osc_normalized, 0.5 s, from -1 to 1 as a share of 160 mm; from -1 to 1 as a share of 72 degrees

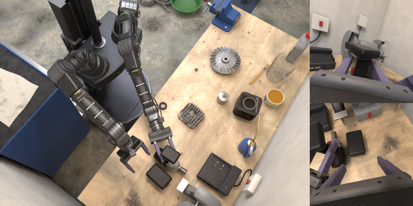R 612 -447 111, 49 -5 -87, -9 -100 1, 100. L 716 -355 121, 82 -58 3, -58 -82 3, 56. Camera 810 -630 1525, -21 31 -93, 82 58 1

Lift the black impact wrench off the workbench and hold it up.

[0.000, 0.000, 0.000, 0.000, 0.000, 0.000, -0.82, -0.002, -0.001, -0.002, 0.002, 0.002, -0.006, 0.73]
